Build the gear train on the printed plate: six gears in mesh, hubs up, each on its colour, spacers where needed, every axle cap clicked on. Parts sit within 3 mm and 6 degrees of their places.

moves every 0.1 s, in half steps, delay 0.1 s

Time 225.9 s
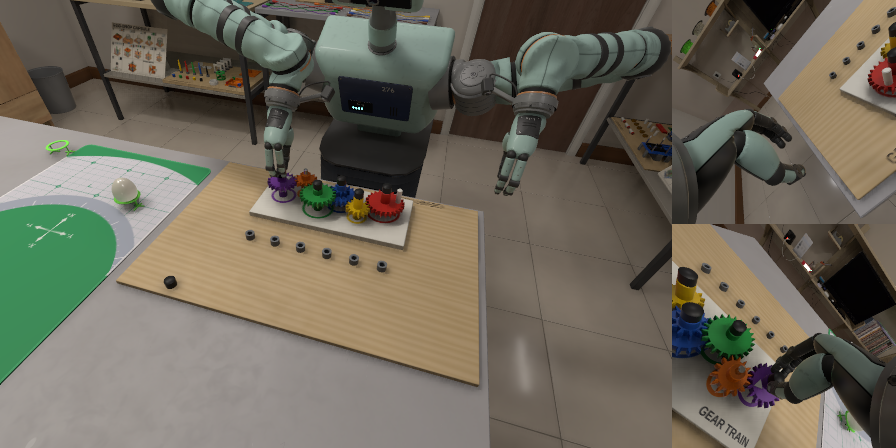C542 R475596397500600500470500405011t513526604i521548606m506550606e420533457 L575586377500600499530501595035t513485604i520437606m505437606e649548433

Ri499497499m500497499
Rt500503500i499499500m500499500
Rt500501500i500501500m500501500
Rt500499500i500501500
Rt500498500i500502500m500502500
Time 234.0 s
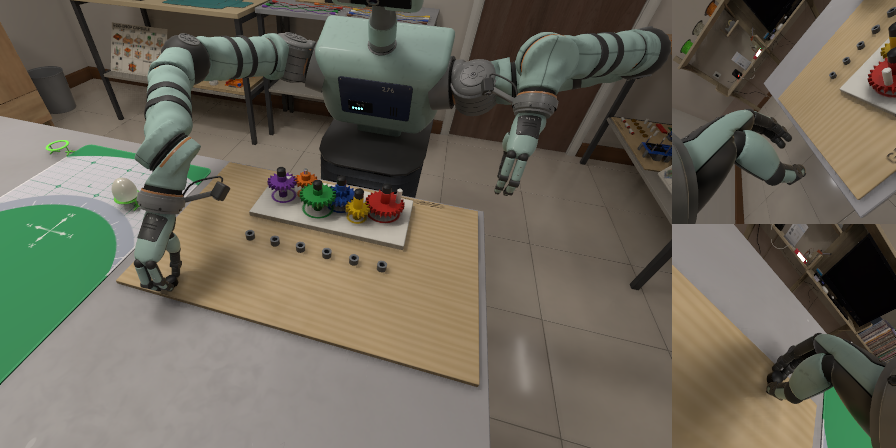C542 R435612340500600499470500405013t512524605i520550606m505548606e427558436 L575586377500600499530501595035t513485604i520437606m505437606e649548433

Rm500497499
Rt500505499i500497499
hold
R501494504
R505474509
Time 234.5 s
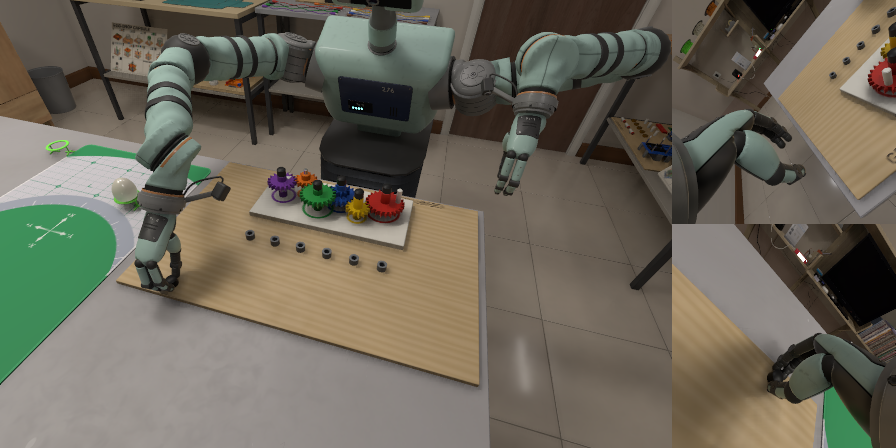C542 R435612340500600500470500405011t513526604i520551605m506549606e427558436 L575586377500600499530501595035t513485604i520437606m505437606e649548433

R511454518501500502500
R530444539
R549442561e488448531
R559450572
R564460577
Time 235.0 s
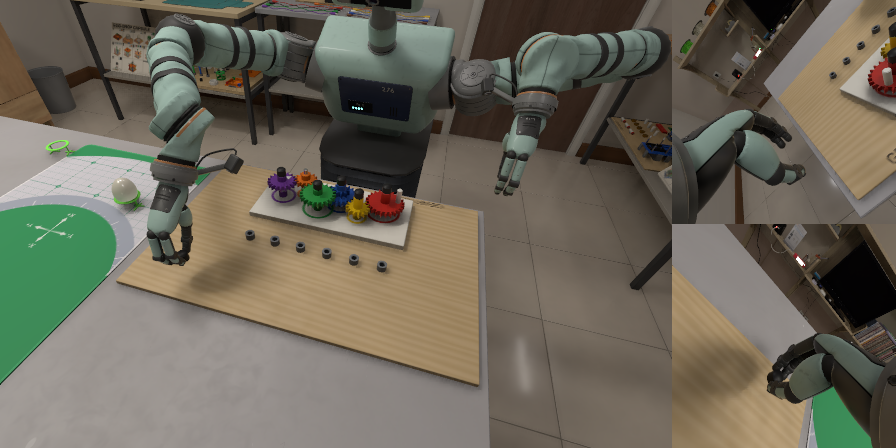C542 R442602348499600499470499405011t513526604i521550605m506549606e424548441 L575586377500600499530501595035t513485604i520437606m505437606e649547433

R565470579
R565472579
R567476580
R568478582
R568480582
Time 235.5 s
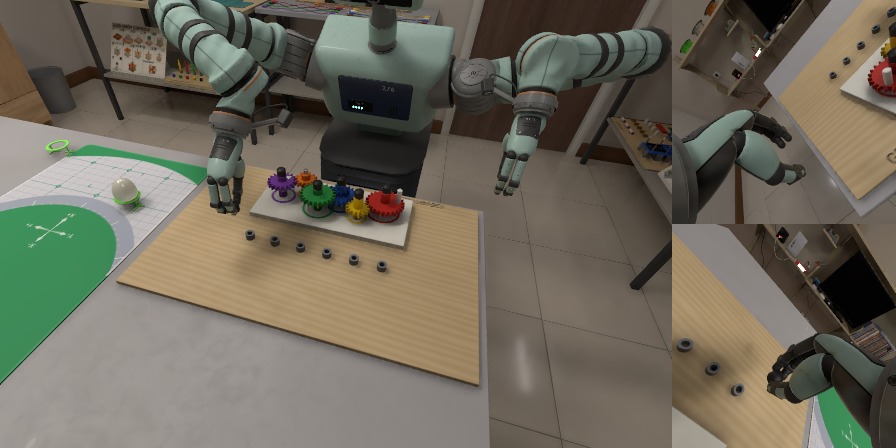C542 R460594368499600499470499405011t513526604i521550605m506549606e421538451 L575586377500600499530501595035t513485604i520437606m505437606e649547433

R568484582
R568488582
R567490580t501505499i499498500
R563496573
R553500561e525480493
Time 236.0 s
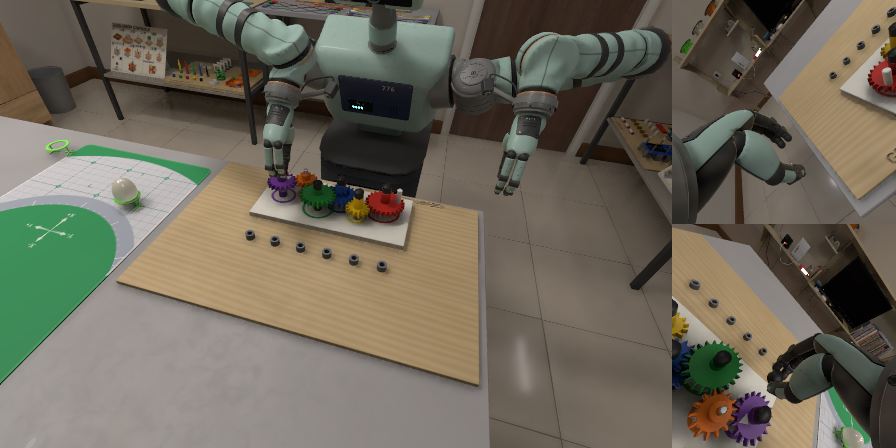C542 R478590390499600499470499405011t513526604i520551605m506549606e424531454 L575586377500600499530501595035t513485604i520437606m505437606e649547433

R533508540
R514512521
hold
hold
hold
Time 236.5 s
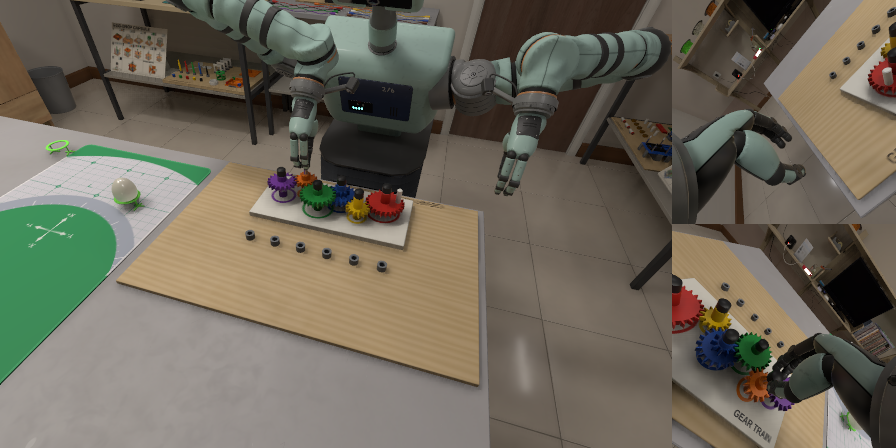C542 R486592399499600500470499405011t513526604i520551606m506549606e428528452 L575586377500600499530501595035t513485604i520437606m505437606e649548433

R501498502
hold
hold
hold
R497498503
R496500501501500498500
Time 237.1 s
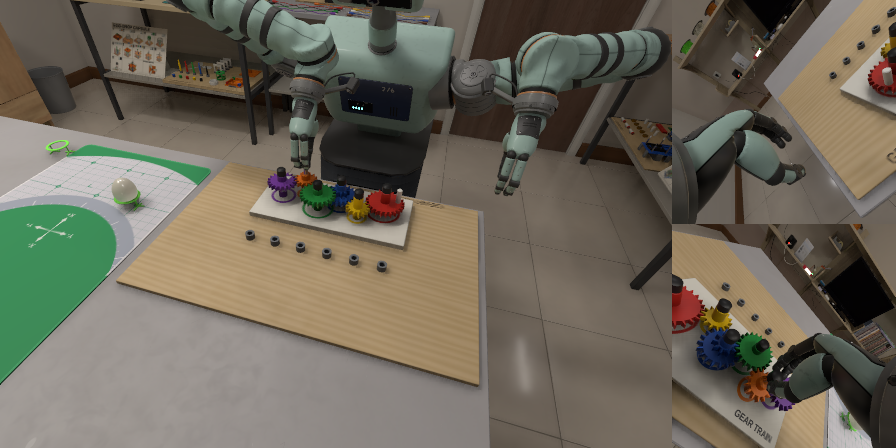C542 R487592399499600500470500405011t513526604i520551606m506549606e428528452 L575586377500600499530501595035t513485604i520437606m505437606e649548433

R498504501
R499508502
R499510502
R499510502
R499508502
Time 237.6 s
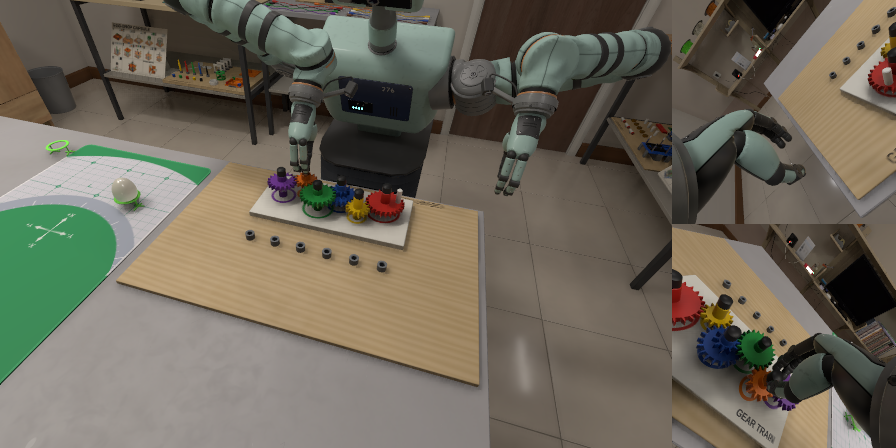C542 R486595399501600501470501405011t513526604i520551606m506548606e428529452 L575586377500600499530501595035t513485604i520437606m505437606e649548433

R499504502
hold
hold
R501498502
hold
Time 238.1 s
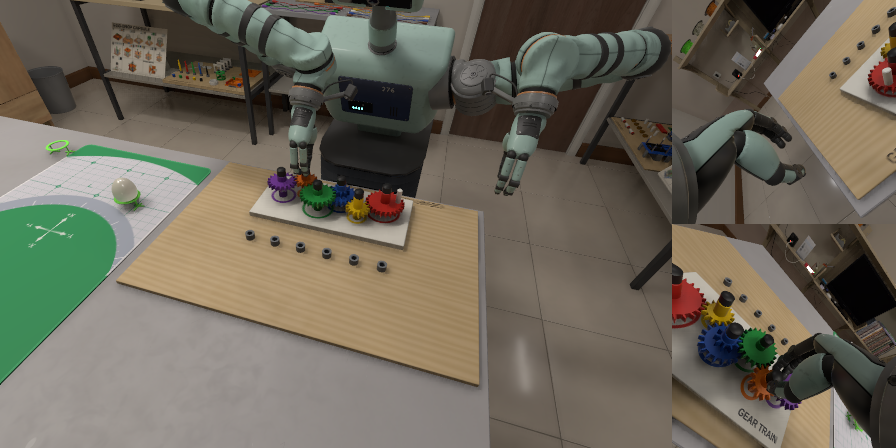C542 R486596399501600501470501405011t513526604i520551606m506548606e427530451 L575586377500600499530501595035t513485604i520437606m505437606e649548433

R499498502
hold
hold
Rt500504499m500498499
Rt500501500i500499500m500499500
Rt500499500i500501500m500501500
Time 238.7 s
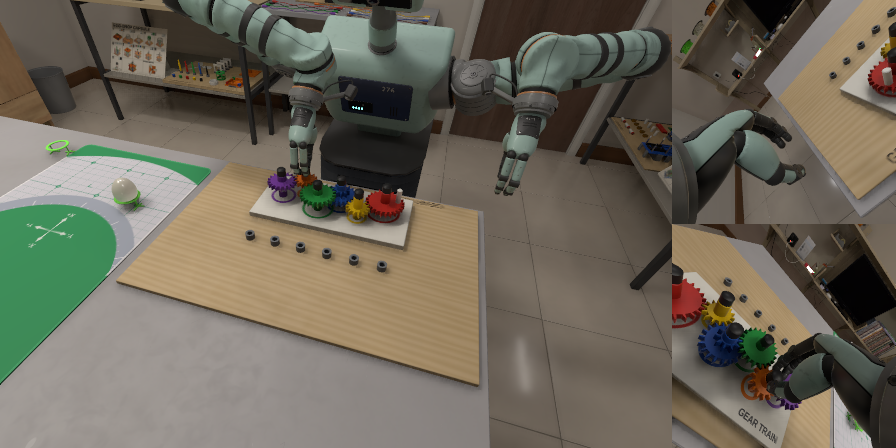C542 R486596399501600501470501405011t513526604i520551606m506548606e428530451 L575586377500600499530501595035t513485604i520437606m505437606e649548433

Rt500499500i500502500m500502500
Rt500498500i500503500m500502500
Rt500498500i500503500m500503500
Rt500494500i500506500m500507500
Ri500507500m500509500
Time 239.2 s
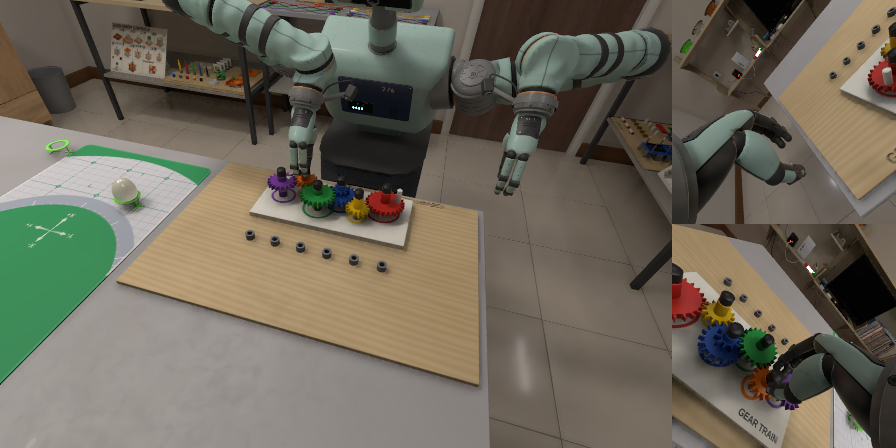C542 R486596399501600501470501405016t513523605i520553606m506551606e428530451 L575586377500600499530501595035t513485604i520437606m505437606e649548433

Rt500497500i500505500
hold
hold
hold
R499494502
R499484502498500501500
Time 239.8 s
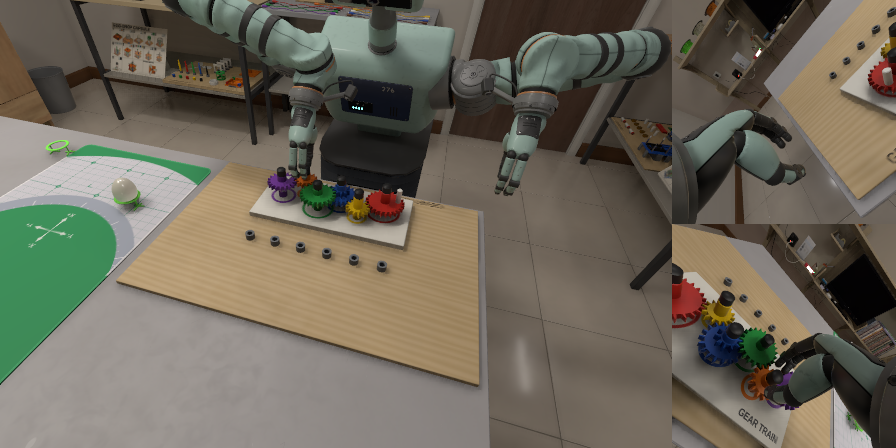C542 R486596399501600501470501405028t513519605i520560606m506560606e428530451 L575586377500600499530501595035t513485604i520437606m505437606e649548433

R500472500
R498474494
R496482485
R494490479
R494498479
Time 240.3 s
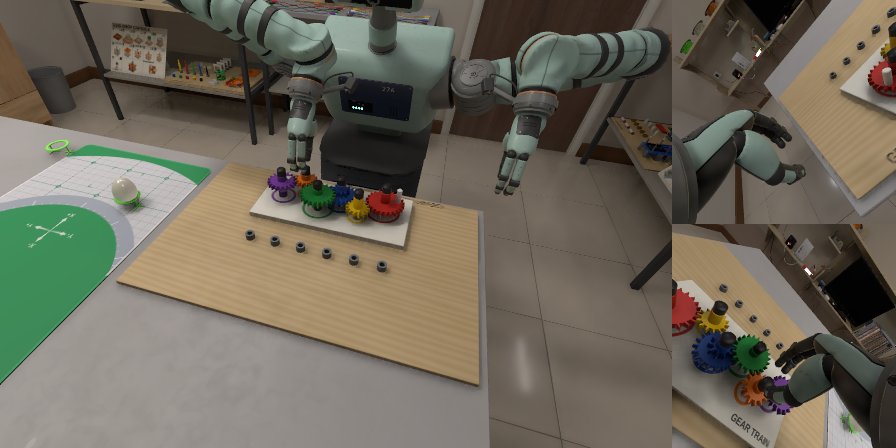C542 R486592397500600500470500405028t513519605i520560606m506560606e428528452 L575586377500600499530501595035t513485604i520437606m505437606e649548433

R494502487
R497504497
R499506502
R499506502
R499508502
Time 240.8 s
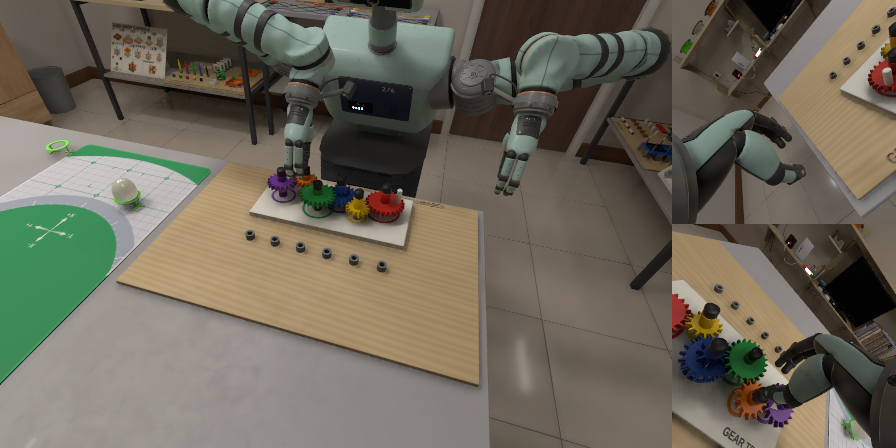C542 R485593393500600500470500405028t513519605i520560606m506560606e428530451 L575586377500600499530501595035t513485604i520437606m505437606e649548433

R499514502t499499500
R498520501
R498524501
R496526501
hold
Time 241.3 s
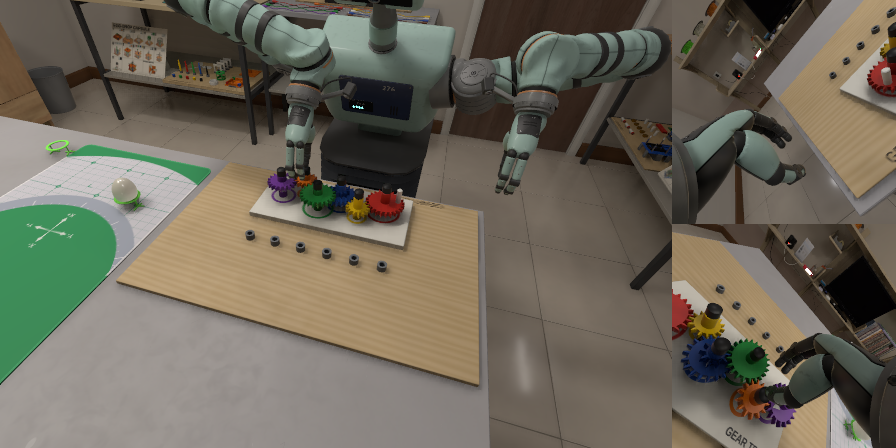C542 R486593394501600500470500405027t512520604i520560606m506560606e428530450 L575586377500600499530501595035t513485604i520437606m505437606e649548433

hold
Rt501497502
R494522502
R497512503t502497502
R499498504
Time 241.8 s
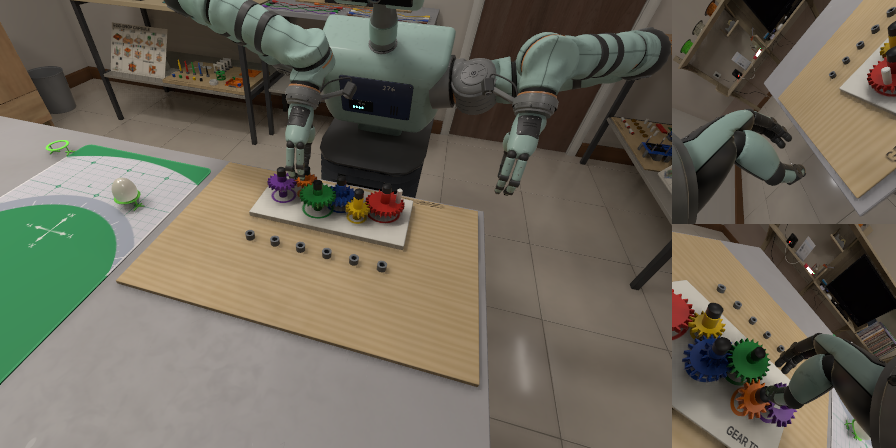C542 R486593394501600501470501405027t512520604i520560606m506560606e428531450 L575587377500600499530501595035t513485604i520437606m505437606e649548432

R496478507495500506500t502496502
R487458512t501497501
R470438525t500500499
R449434538t499501499i500501500m500501500e454504555
R436440544t499496499i500506500m500507500e440524559
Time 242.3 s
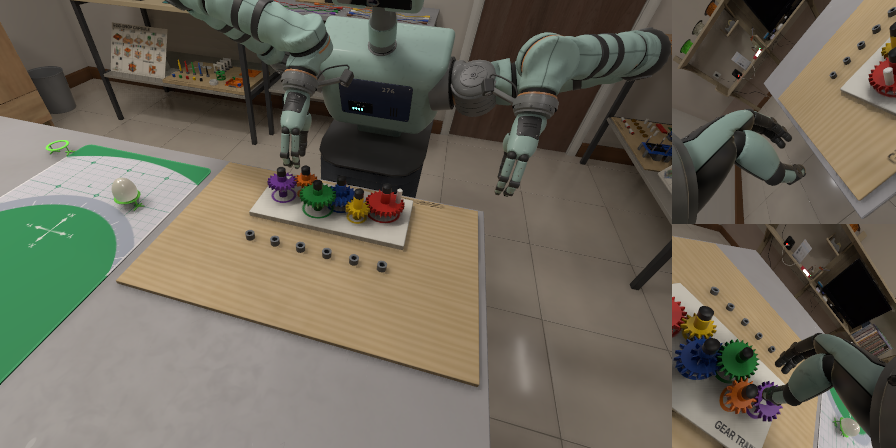C542 R482586396499600499470499405030t514517605i520560606m506560606e425527456 L575586376500600499530501595035t513485604i520437606m505437606e649548433

R429450544t499489500i500512500m500512500e441532561
R426456545t500485500i500515500m500515500e446532566
R426462547e454528572
R436474544e462532561
R448486536e472532546
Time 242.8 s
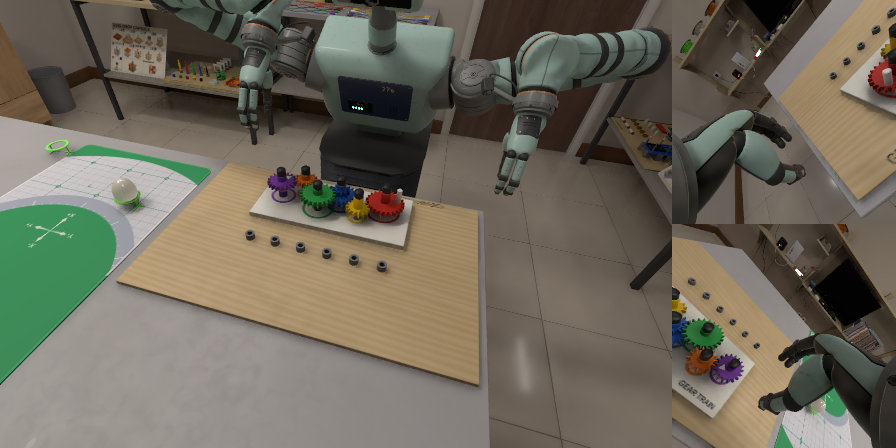C542 R464573408499600499470498405056t513505605i520574606m506574606e410534476 L575586377500600499530501595035t513485604i520437606m505437606e649548433

R468500520
R488508508
R497506503
hold
hold
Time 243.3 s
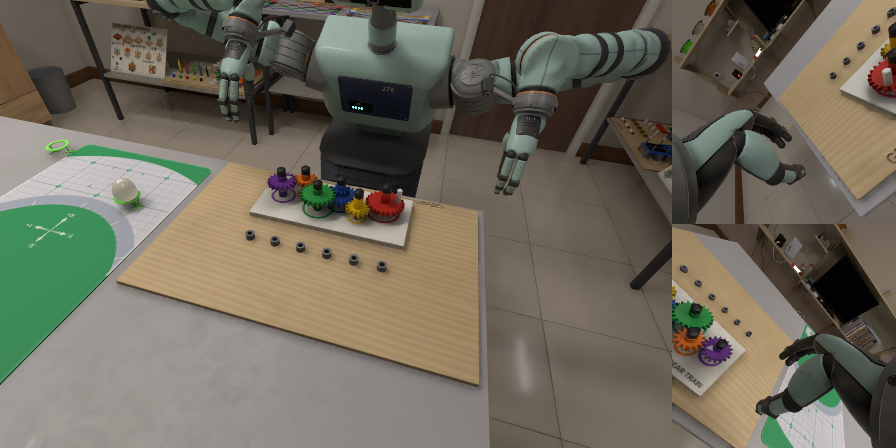C542 R456572413499600499470499405061t513502605i520576606m506576606e406539483 L575586377500600499530501595035t513485604i520437606m505437606e649548433

hold
hold
hold
hold
hold
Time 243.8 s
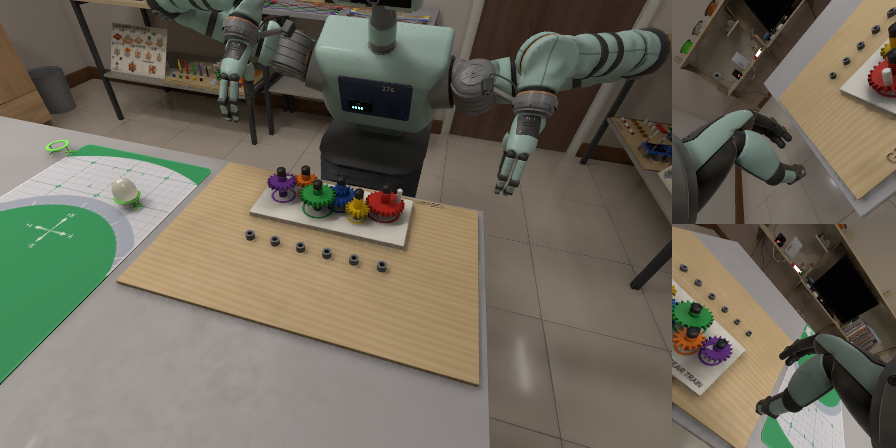C542 R456572413499600499470499405061t513502605i520576606m506576606e406539483 L575586377500600499530501595035t513485604i520437606m505437606e649548433

hold
hold
hold
hold
hold
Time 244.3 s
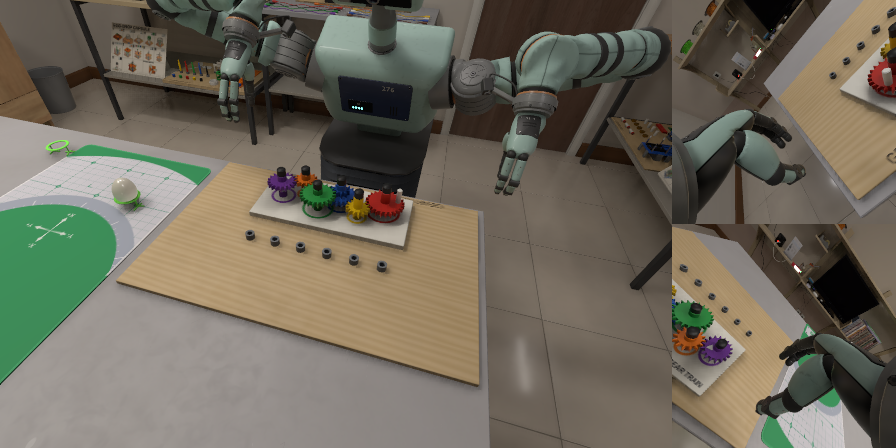C542 R456572413499600499470499405061t513502605i520576606m506576606e406539483 L575586377500600499530501595035t513485604i520437606m505437606e649548433

done
